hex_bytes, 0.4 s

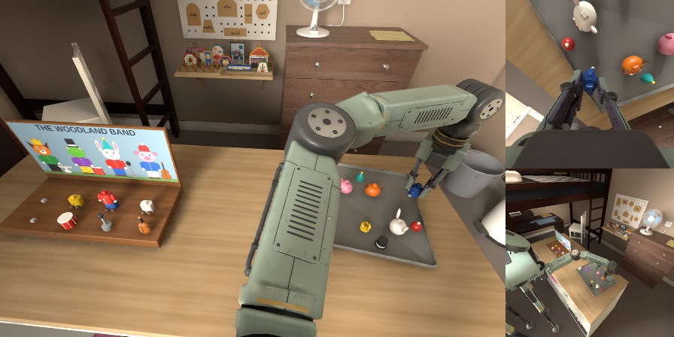R 444 470 452, 0 100 0, -74 0 67, 24. Base. Head 5 42. Camera 1353, 0 67 74, 100 0 0

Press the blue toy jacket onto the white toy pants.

8448377C980180178EE1A800800800800800
